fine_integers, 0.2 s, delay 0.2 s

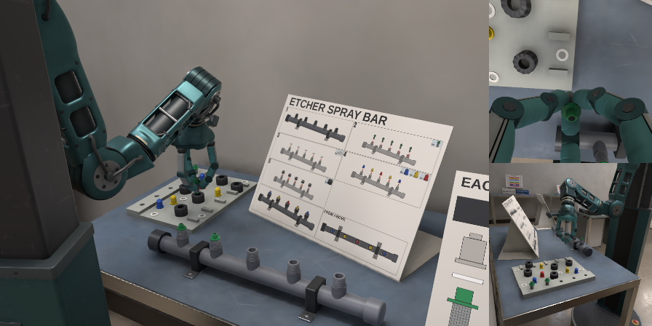R 376 -141 114, 1 0 -100, -78 -63 -1, 7, tips 0 -11 152, 10 6 152, -12 7 152. Base. Camera -610 -416 556, 92 15 -37, 14 -99 -6
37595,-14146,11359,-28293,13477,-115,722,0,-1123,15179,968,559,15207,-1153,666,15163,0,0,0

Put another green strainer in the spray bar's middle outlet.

27423,-21093,12914,-25188,18788,25,0,0,-556,14896,238,120,14799,-475,278,14840,13,2,1
